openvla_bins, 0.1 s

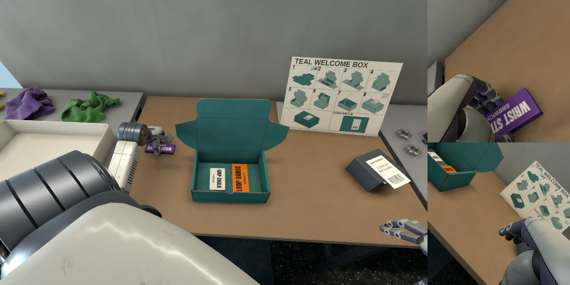R 426 255 457, -5 47 88, -23 -86 45, 96, tips 15 -12 123, 21 106 124, 4 107 125, -13 107 121, -28 104 102. L -221 21 835, 0 64 77, -10 76 -64, 40, tips 16 -20 124, 21 -76 125, 4 -76 125, -12 -76 122, -27 -73 109. Base. Head 40 50. Camera 669, 0 -64 -77

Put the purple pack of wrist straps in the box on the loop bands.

128 128 128 128 128 128 255 128 128 128 128 128 128 128 128 128 128 128 128 128 128 128 128 123 122 128 128 128 67 128 128 128 128 128 128 128 128 128 128 128 128 128 128 128 128 128 128 128 128
